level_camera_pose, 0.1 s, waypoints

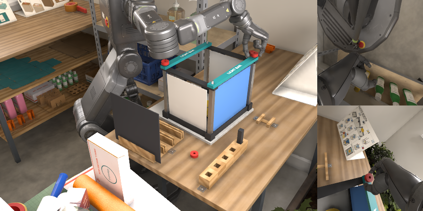R 337 561 1164, 0 100 -1, 100 0 9, 19, tips 15 23 124, 15 70 125, 7 44 66, -10 41 59, -22 41 53. L -217 1241 1802, -10 68 73, -30 -72 63, 27, tips 15 -17 124, 15 -76 126, 7 -44 74, -10 -40 66, -21 -39 59. Base. Camera 1629, -3 56 83, 100 5 0
R584640541500600499600500509019t500500500i500500500m500500500r500500500l500500500 L446810700490568573470428563027t500500500i500500500m500500500r500500500l500500500 B500500500

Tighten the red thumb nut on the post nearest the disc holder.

R585640541500600500577500564020i500501500m499499505r500498504l501499503 L446810701490568573470428563027t500499500i500500499r500500499
